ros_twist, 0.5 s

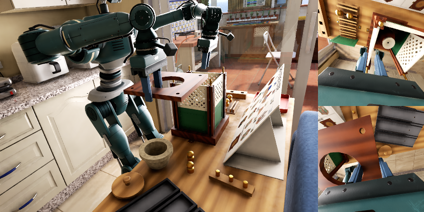R 500 -342 314, 0 0 -100, -1 -100 0, 44. L 502 75 283, -18 0 -98, -1 -100 0, 22. Base. Camera 826 -791 536, -52 74 -43, 85 52 -12

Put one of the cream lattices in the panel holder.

right_twist: {linear: {x: 0.000, y: 0.000, z: 0.000}, angular: {x: 0.00, y: 0.00, z: 0.00}}
right_gripper: {position: 0.034}
left_twist: {linear: {x: 0.000, y: -0.001, z: -0.072}, angular: {x: -0.02, y: 0.00, z: 0.00}}
left_gripper: {position: 0.022}
cmd_vel: {linear: {x: 0.000, y: 0.000}, angular: {z: 0.000}}
